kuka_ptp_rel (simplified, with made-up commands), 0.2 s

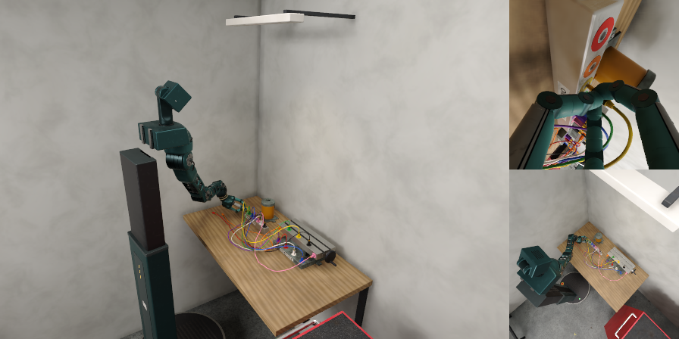R joints -34 30 54 -22 -77 76, 591 151 909, 70 -55 -45, 35 -28 89, 0, tips 0 3 145, 9 5 151, -11 6 150. Torso joints 784. Base. Camera -559 -1319 1940, 59 71 -37, 77 -64 2

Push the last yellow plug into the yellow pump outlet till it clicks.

PTP_REL {A1 0.02, A2 0.19, A3 -1.03, A4 -0.07, A5 0.77, A6 0.30}
GRIP(41.3)
SET_thumb({thumb_x 0.0, thumb_y 6.1, thumb_z -6.1})
SET_index({index_x -6.0, index_y -3.0, index_z -12.1})
SET_middle({middle_x 5.9, middle_y -4.0, middle_z -11.0})
